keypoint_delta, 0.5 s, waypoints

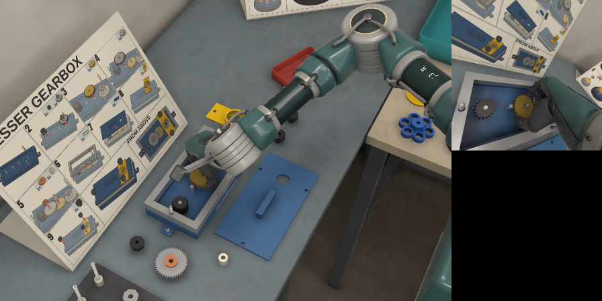R -49 1012 715, 0 100 1, -49 -1 87, 32, tips 14 14 124, 15 77 125, 6 45 63, -10 42 56, -22 42 51. Base. Camera 1043, 0 79 61, 100 0 0

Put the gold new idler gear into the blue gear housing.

R501453498506500490494499511t500492500i500511500m500499506r500499503l500498503 B500500500
